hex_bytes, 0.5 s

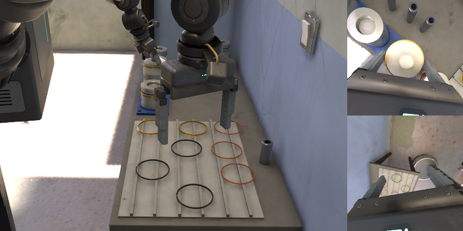R 43 325 559, 0 100 0, -90 0 -44, 110. L -72 564 1524, 37 91 21, 49 0 -87, 99. Base. Camera 700, 1 47 88, 100 -2 0

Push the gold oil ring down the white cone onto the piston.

8008008008008008000007F07FE8257FA8477FD08C800800800
